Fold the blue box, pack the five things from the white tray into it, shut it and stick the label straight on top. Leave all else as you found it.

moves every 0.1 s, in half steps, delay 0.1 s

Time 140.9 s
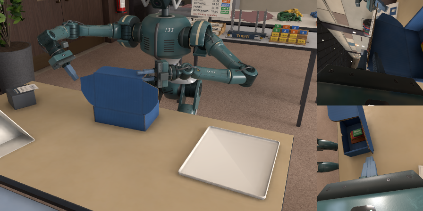C527 R412633571556579475460499408000e386598659 L481623550405499468499600499017e606632584

L526468501557500476511
L550456507552500478500
L565446507546500480500
L565440501549500481500
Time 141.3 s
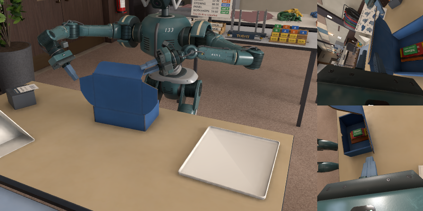C527 R412633571556579475460499408000e386598659 L488616551409533474519588544026e610611582

L561460481553500477472
L561508447556496468500
L560550421558494463500
L554576417558494461500
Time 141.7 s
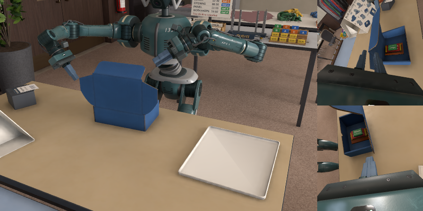C527 R412633571556579475460499408000e386598659 L502609546418556490532561573018e610605582

L538590427558494461500
L515610443560492460500
L497600465549494466500
L496558484524496480500
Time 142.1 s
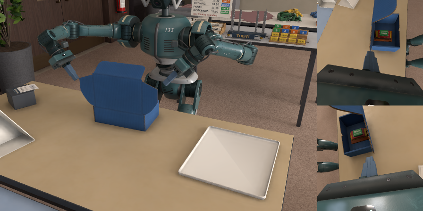C527 R412633571556579475460499408000e386598659 L510624532434574512540521589000e596606573

L499516496506498493500
hold
hold
R508500482496494501500 L487502511494492502500e517498506
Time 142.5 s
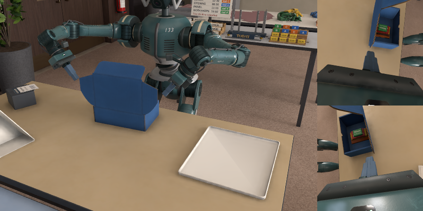C527 R412633571556579475460499408000e386598659 L510634530444579524540501592000e590607571

R517498466494488502500 L475500525491488504500e528498511
R523498472 L477500524e516498507
R522500490498498501500 L480500516
R518502508 L488500520
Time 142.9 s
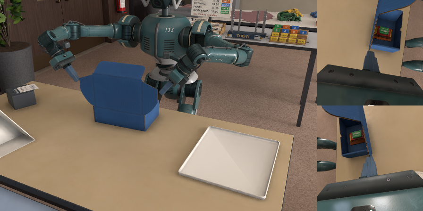C527 R415633566557579476465496406000e389598653 L507634533441579517535505594000e594607572

R521500520 L496500529501500502500
R526500529 L495500538
R530502529 L493502543
R539502528 L488502547
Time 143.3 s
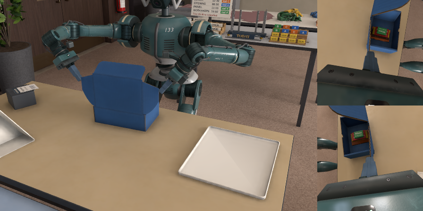C527 R417633570556579475465496406000e387598658 L507634538442579517534505594000e597607573

R545502528 L483502550
R549504522 L476504548
R547504516 L473504540
R544504509e501490502 L470504533
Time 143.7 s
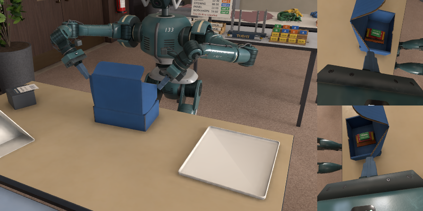C527 R424633575556579475465496406000e385598662 L505634547441579517534505594000e600608575

R535504502e502492499 L474504523e493494494
R500502500 L498502501
R462500495 L526500473
R432496485 L544496447
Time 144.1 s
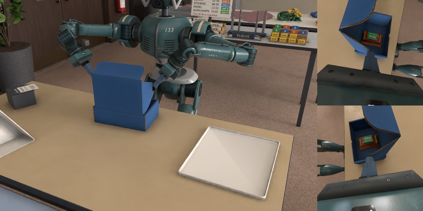C527 R431633576557579475465496406000e385597663 L500635552441579517534505594000e599607575

R423490472500500500540 L543490428500500500540
R445486451499500498540 L512486425501500502540
R474486433499500496540 L478484431501500504540
R499492441499500496540e530492444 L465490453501500504540
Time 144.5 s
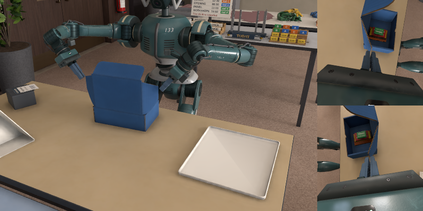C527 R417631570557578475465496406009e387598658 L507633539440578518534505594008e597607574

R509496462499500498540 L469496475499500503540
R513496484499500498534 L479498495499500503534
R516500496499500496500 L486500508501500504500
R520502503498500494500 L485502517502500506500
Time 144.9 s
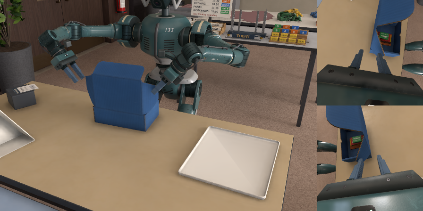C527 R418630562559577475466496406045e391597649 L501631532439577518535505594044e589607570

R526500507495500493500 L484502521503500507500
R531500509497500493500 L480502527503500507500e513502506
R535502508497500493500 L477502530503500507500
R539502506496500491500 L475502529501500508500
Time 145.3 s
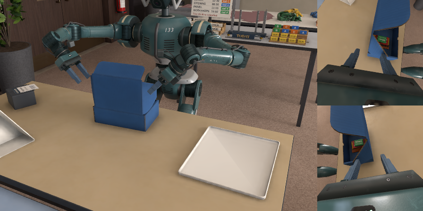C527 R423630563563573474466496406061e390599651 L497632536435574520534505594060e591608571

R539502502496500491500 L471502526504500509500
R541502495497500493500 L466500522504500509500
R539502491495500493500 L464500518502500510500
R532506500483500496500 L476504520488500513500
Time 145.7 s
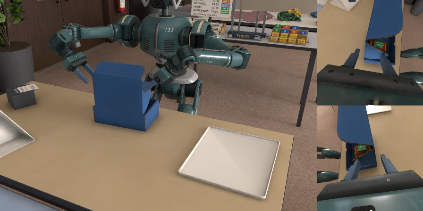C527 R432631563567569472466495406061e389601652 L491632542431569522534505594060e591610571

R525510514470500499500e476514548 L489510528475502518500
R519516533458500508500 L504516539460502520500
R519524549450500515493 L515524550451500519492
R518530553447500518500 L519532555450500519500
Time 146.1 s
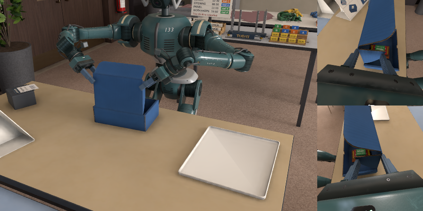C527 R437633566566563459466477409061e385604661 L489634548423563511533525591061e597613574

R518536551447498518489 L518536553448500520487
R516536541449498518500 L515538544449502518500e555506543
R514536531451500517492e493516560 L510536532451502517492
R512536525454500515500 L508536527454500515500
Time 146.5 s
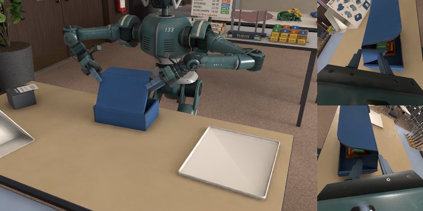C527 R441640576558551437473439425047e380610680 L493642558415551489527561574047e612616584

R510536522459500516500 L506534526459500516500
R508532516466500513500 L503530520466502513500e515544527
R507526512475498507500 L502524512474502510500
R504516505486498503500 L501514504485500506500
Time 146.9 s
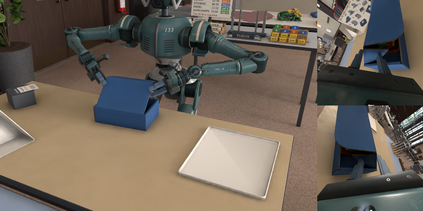C527 R443647581553536423481417448040e380613689 L495649563410536476519583552040e618622590

L500506500
R499502498
hold
hold
